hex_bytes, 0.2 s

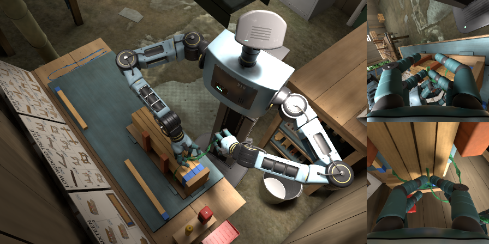R 85 1207 503, 39 85 -36, 79 -11 60, 1, tips 18 -7 130, 19 11 129, -19 44 131, -19 -20 131. L 206 1136 565, -33 70 63, 25 71 -66, 26, tips 19 21 131, 19 -21 131, -19 -8 128, -19 9 128. Base. Camera 1414, 4 87 50, 100 -5 0

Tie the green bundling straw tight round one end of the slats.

7B182C794695A8B8ABFFF80080080080080080080080080080080080082688E870800800800C51800800800800800800800800800800800800800800800
